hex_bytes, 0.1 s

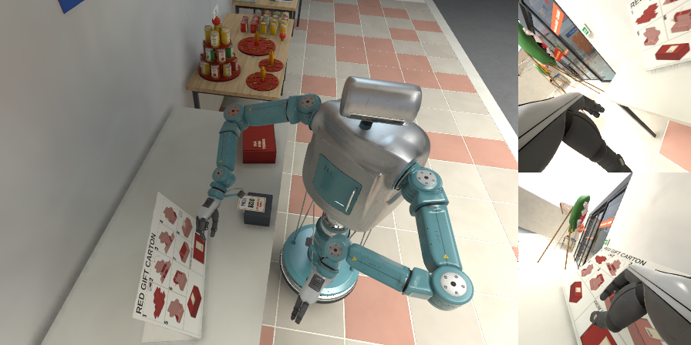R -149 982 561, 2 83 -56, -62 -43 -65, 14, tips 16 27 124, 16 67 126, 6 43 74. L 175 972 329, -4 100 -6, 56 7 83, 96, tips 16 12 123, 21 -106 124, 4 -106 126. Base. Camera 1912, 3 75 66, 100 -4 0

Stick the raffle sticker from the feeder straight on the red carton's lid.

7C27D179E7CB84F6E9DBF800800800800800800800800800800800800800800800002800800800800800800800800800800800800
